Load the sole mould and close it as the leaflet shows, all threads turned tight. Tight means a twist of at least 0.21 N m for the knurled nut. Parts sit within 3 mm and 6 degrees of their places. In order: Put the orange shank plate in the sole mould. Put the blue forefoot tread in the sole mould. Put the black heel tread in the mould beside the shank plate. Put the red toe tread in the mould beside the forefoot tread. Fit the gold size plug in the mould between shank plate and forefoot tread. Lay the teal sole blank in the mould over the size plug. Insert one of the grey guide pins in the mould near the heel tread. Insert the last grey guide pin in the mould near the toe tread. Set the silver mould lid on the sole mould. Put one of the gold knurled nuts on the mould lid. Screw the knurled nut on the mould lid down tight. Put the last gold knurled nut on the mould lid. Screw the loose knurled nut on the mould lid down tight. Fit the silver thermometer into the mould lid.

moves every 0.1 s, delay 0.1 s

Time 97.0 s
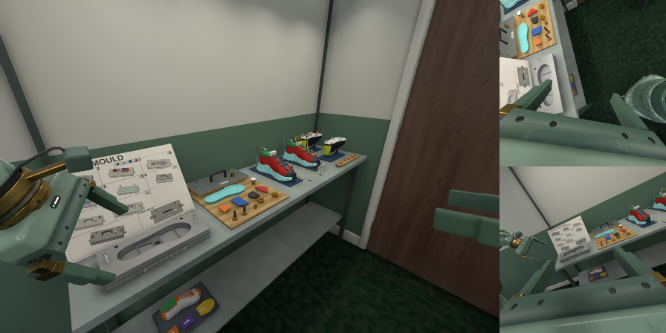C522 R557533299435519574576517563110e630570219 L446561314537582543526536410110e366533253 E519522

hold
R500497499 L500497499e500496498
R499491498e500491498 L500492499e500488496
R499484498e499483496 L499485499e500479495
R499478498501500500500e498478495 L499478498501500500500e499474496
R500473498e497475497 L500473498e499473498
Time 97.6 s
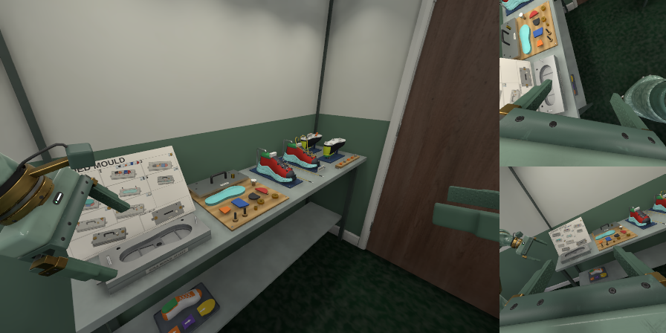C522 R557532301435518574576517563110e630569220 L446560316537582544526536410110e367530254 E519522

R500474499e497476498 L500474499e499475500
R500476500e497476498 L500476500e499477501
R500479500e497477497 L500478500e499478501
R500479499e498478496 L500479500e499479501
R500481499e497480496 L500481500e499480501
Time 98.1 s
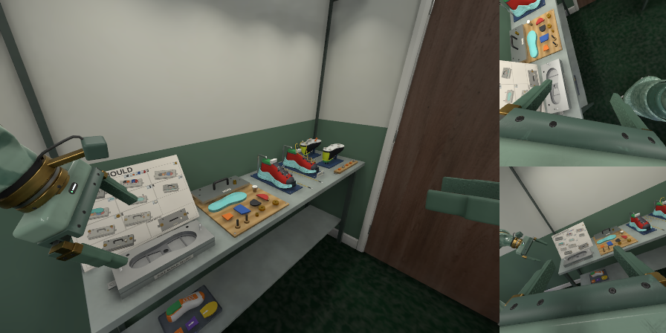C522 R559531306435518574576517563110e631568224 L448559321537582544526536410110e368529259 E519522

R501479500e497478497 L500479500e499479501
R501478501e498477497 L500478500e500478501
R500480500e498478497 L501480500e500479501
R500482500e498480497 L501481500e500480501
R500483500e498481498 L500482500e500480500
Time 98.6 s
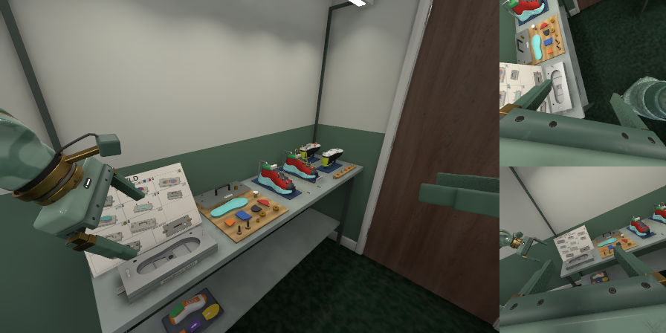C522 R560531310435518574576517563110e631568226 L449559325537582544526536410110e369529263 E519522

R500482501e498481498 L500482500e500479500
R500486501499500500500e498482496 L500486500e500478499
R501492501e498487495 L500492501e500482499
Re500495497 L500498500499500500500e500491500
hold
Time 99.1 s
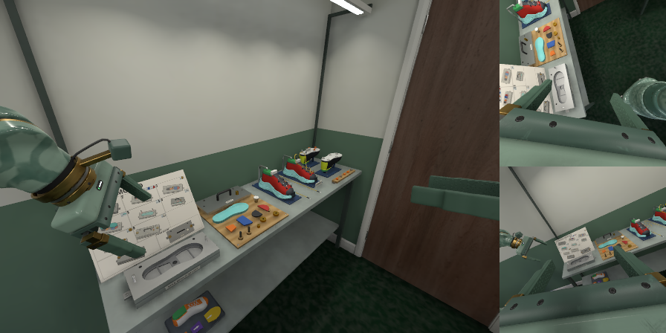C522 R561534313435519573576518563110e631569227 L450562328537582544526536410110e370529266 E519522

R500500500
L500498500
hold
B501499502
B503498506
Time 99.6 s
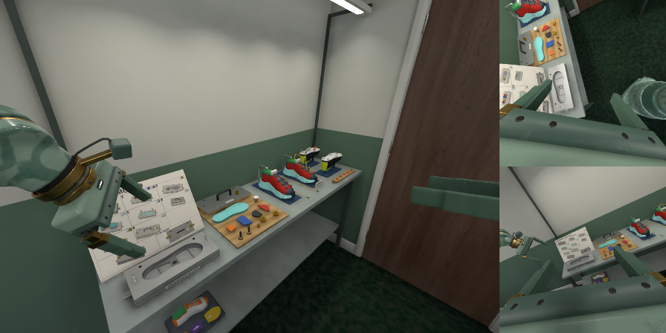C522 R561534313435519573576517563110e631569227 L450562327537583543526536410110e370528266 E519522

B505496513
B508493519
B511491526
B514489532
B517487539
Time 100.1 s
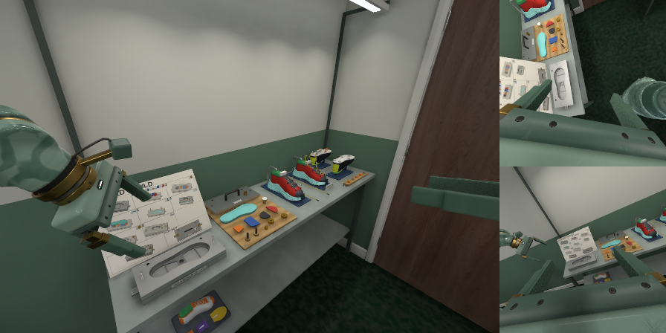C522 R561534313435519573576517563110e631569227 L450561327537583543526536410110e370528266 E519522

B519484544
B521483549
B524482554
B526480560
B528479564
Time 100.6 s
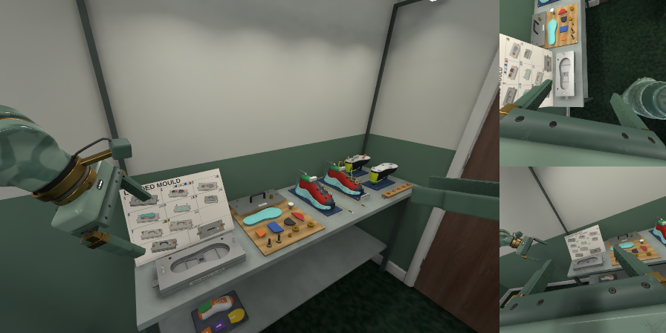C522 R561534313435519573576517563110e631569227 L450561327537582543526536410110e370528266 E519522

B530477568
B532476571
B533476574
B534475576
B534474578
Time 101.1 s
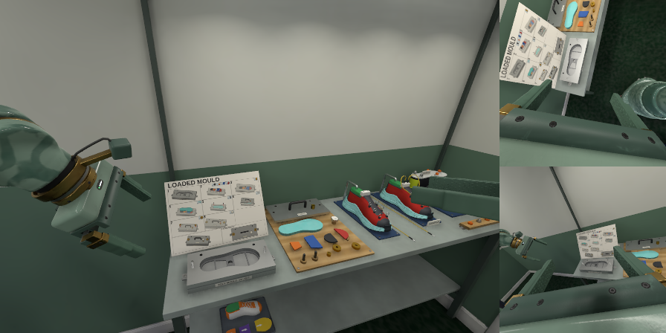C522 R561534313435519573576518563110e630569227 L450561327537583543526536410110e370528265 E519522

B535474580
B536474581
B536474581
B537473582
B536473581
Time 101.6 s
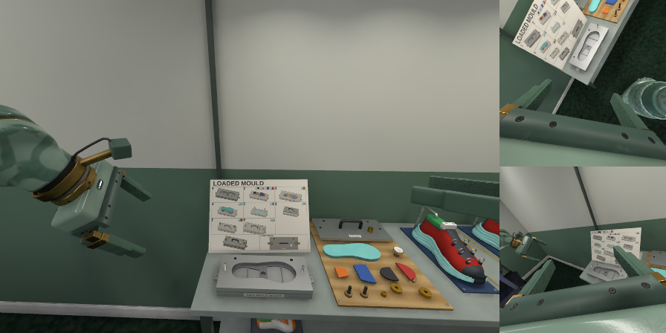C522 R561534313435519573576518563110e629569221 L450561327537582543526536410110e369528268 E519522

B535474579
B535475578
B534476575
B532476573
B530477568
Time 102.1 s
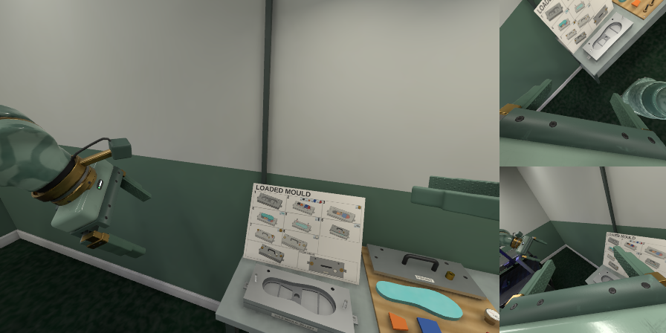C522 R561534313435519573576518563110e630569226 L450562327537583543526535410110e370528265 E519522

B528478565
B527480561
B525481557
B522483551
B520484545
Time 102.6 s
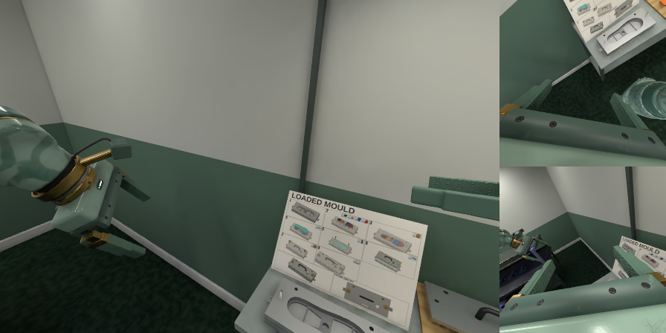C522 R561534313435519573576518563110e630569226 L450562327537583543526535410110e370528265 E519522

B518486540
B515488535
B512490529
B509492522
B506495515
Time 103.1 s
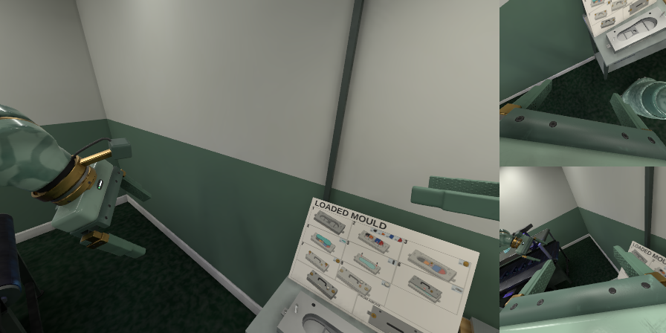C522 R561534313435519573576518563110e630569226 L450562327537583543526535410110e370528265 E519522

B504497509
hold
hold
hold
hold
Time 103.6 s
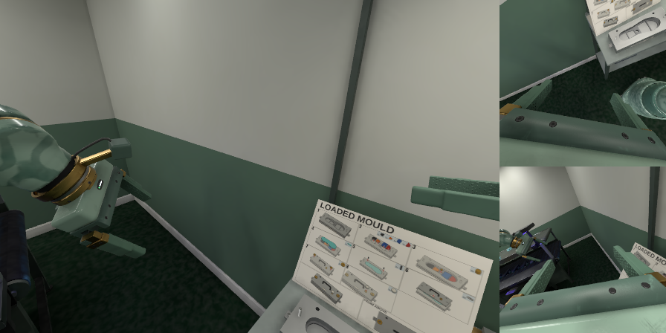C522 R561534313435519573576518563110e631569226 L450562327537583543526535410110e370528265 E519522

E487507
E461521
E426540
E394557
E371569
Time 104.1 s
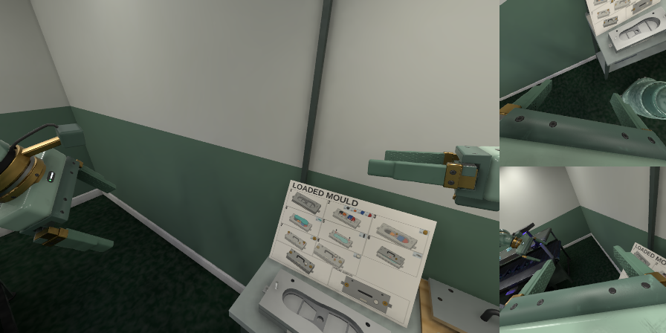C528 R544532323422519560563517576110e628567251 L432559317528583549542535416110e365526241 E508528

E361574
E366572
E386561
E419544
hold
